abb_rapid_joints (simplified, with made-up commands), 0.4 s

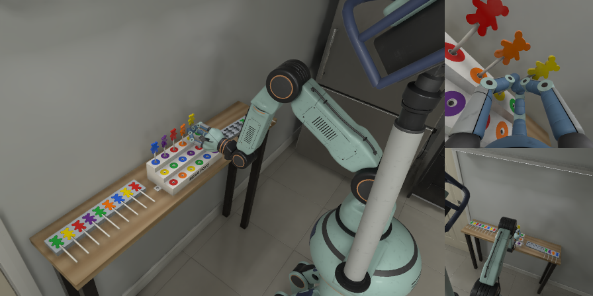R joints -6 47 117 3 -79 64, 646 54 128, 100 4 -3, 5 -91 42, 1, tips 0 -7 146, -7 -2 133, -7 7 145. Torso joints 291. Base. Camera -58 828 908, 44 -63 -64, -77 -63 9
MoveAbsJ [-5.7,46.7,117.1,3.2,-78.8,64.1], v10, fine, tool0;
g_MoveTo 0.5;
Set_thumb [0.0,-7.0,145.7];
Set_index [-7.4,-1.9,132.7];
Set_middle [-7.4,6.8,145.4];
Set_torso [291.3];
Set_base [0.0,0.0,0.0];

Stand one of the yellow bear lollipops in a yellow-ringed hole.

MoveAbsJ [-5.7,48.3,116.4,3.2,-79.7,64.2], v30, fine, tool0;
g_MoveTo 0.0;
Set_thumb [0.0,4.5,139.2];
Set_index [-6.0,-3.6,133.8];
Set_middle [3.8,-2.0,137.1];
